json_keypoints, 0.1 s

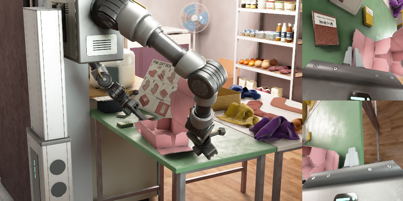R 470 -244 24, 55 47 -69, 15 -87 -47, 0. L 476 317 27, 55 -48 -68, -16 -87 47, 7. Base. Camera -598 -1702 707, 47 85 -24, 88 -48 0
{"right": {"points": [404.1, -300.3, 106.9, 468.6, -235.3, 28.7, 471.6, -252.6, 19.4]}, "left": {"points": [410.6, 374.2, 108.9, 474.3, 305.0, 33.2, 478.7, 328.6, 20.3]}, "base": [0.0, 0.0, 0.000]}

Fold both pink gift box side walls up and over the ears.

{"right": {"points": [404.4, -300.0, 106.5, 468.7, -235.0, 28.3, 471.8, -252.4, 18.9]}, "left": {"points": [410.4, 372.1, 106.6, 472.7, 298.9, 32.4, 478.7, 331.2, 14.9]}, "base": [0.2, 0.0, 0.000]}
